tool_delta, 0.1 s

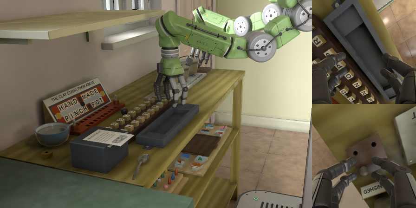R 233 405 1967, 0 100 0, -75 0 -66, 31, tips 19 -23 147, 18 23 146, -18 23 146, -18 -23 147. L 40 374 1189, 0 100 0, 52 0 -86, 73, tips 19 45 146, 18 -44 146, -18 -44 146, -18 45 146. Base. Camera 453, -1 31 95, 100 3 0

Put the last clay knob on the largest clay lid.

R500500512500500500499t500500500i500500500m500499499r500500500 L500500500500500500501t500500500i500500500r500500500 B500500500
